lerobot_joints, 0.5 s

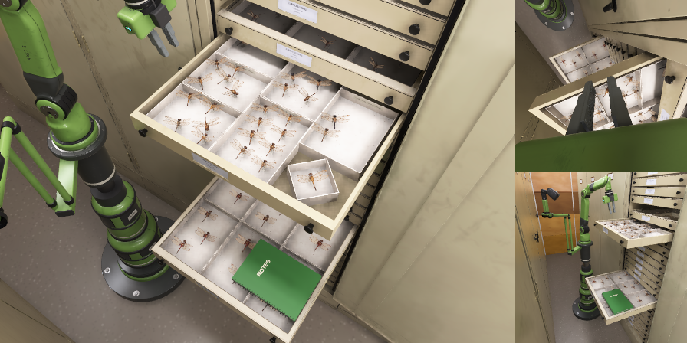R joints 23 3 72 -31 116 -10, 327 -102 594, 22 6 -97, 74 65 20, 22. Camera 380 -863 1202, 10 55 -83, 98 -19 -1
{"j1.pos": 22.6, "j2.pos": 3.0, "j3.pos": 72.3, "j4.pos": -30.6, "j5.pos": 115.5, "j6.pos": -10.4, "grip.pos": 21}

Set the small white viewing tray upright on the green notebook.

{"j1.pos": 29.4, "j2.pos": 9.9, "j3.pos": 64.4, "j4.pos": -18.7, "j5.pos": 104.2, "j6.pos": 25.1, "grip.pos": 21}
